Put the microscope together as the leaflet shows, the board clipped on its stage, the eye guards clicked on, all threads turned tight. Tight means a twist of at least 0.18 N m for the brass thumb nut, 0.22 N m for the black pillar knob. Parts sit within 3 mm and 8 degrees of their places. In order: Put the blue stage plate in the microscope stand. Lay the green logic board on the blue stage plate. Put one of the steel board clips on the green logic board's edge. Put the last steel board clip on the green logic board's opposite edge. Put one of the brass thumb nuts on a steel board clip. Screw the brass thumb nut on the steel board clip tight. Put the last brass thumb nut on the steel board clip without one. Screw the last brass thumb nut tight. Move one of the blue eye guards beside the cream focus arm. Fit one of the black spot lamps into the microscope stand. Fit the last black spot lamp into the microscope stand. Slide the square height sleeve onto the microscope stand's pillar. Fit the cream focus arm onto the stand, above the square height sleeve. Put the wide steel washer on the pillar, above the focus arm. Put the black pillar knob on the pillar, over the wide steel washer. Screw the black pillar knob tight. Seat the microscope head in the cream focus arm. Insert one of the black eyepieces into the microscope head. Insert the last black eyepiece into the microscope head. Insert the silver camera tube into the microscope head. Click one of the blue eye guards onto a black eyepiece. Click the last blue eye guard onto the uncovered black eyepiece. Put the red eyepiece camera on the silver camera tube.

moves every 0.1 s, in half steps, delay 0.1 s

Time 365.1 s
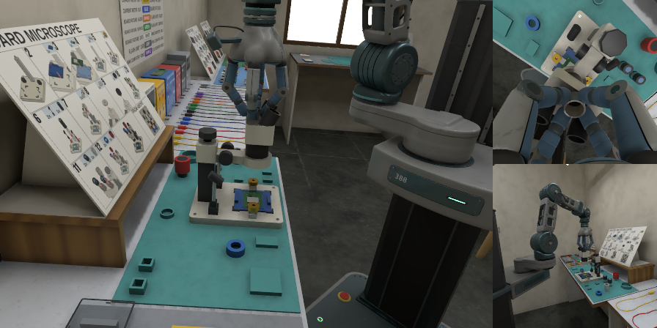C526 R511551414503600501515498599020t500480656i519500657m500520657r480500657e570464445

R502526501
R502524501
R502522501
R500518500
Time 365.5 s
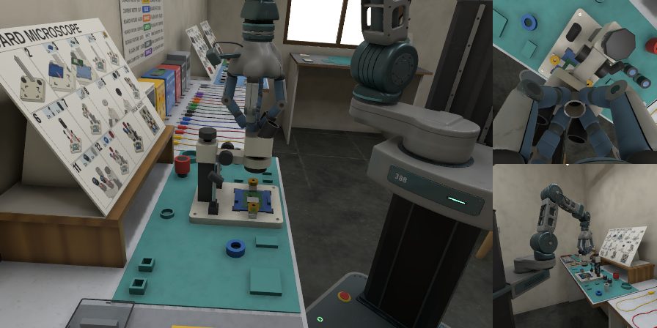C526 R511557414502600501515498599020t500480656i519500657m500520657r480500657e569465444

R500508500
hold
hold
R502500501t500521488i467500477m500465476r535500476
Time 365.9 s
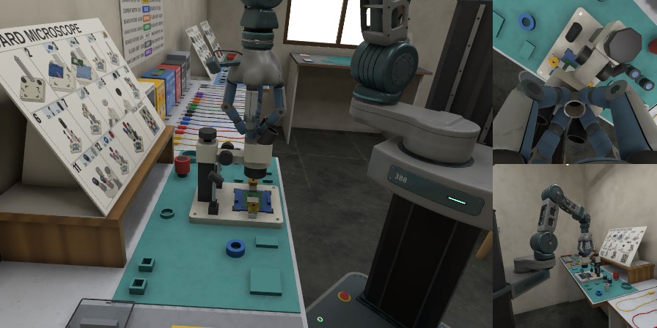C526 R511559414502600501515498599021t500480656i520500657m500520657r480500657e568465444

Rt500507497i488500494m500487494r513500494
Rt500499500i501500500m500501500r499500500
Rt500497500i503500500m500503500r497500500
R500502500t500496500i504500500m500505500r495500500
Rt500492500i508500500m500509500r492500500
R500500500t500492501m500507500
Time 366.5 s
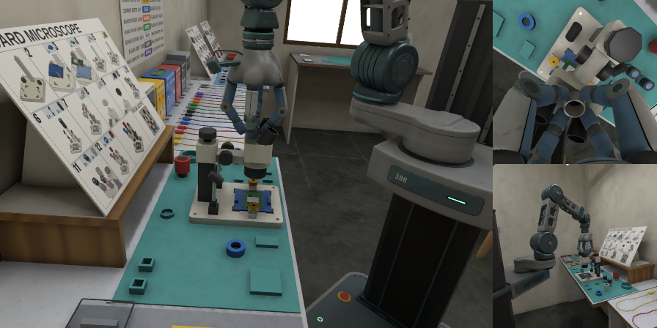C526 R511559414503600501515498599029t500476657i524500657m500524658r476500658e568465444

Rt500496501r496500500
hold
Rt500501500
R500496500m500502500
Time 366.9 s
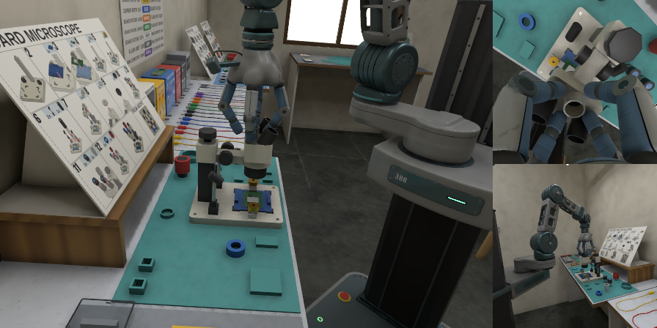C526 R511559414503600501515498599039t500470658i530500657m500528657r470500658e568465444

R500480500
R497460501500502500500
R490452513500506500500
R478458529500510500500
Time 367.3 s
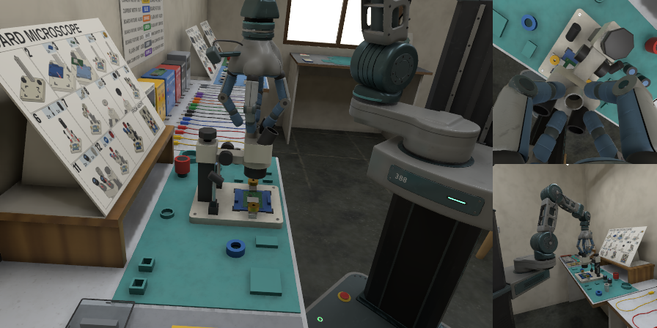C526 R510552415502600501517498599041t500470657i530500657m500530657r470500658e570464445

R464488553500520500500m500499500
R450522573500530500500e473514519
R446546580501534503500e465520521
R449556579501536503500
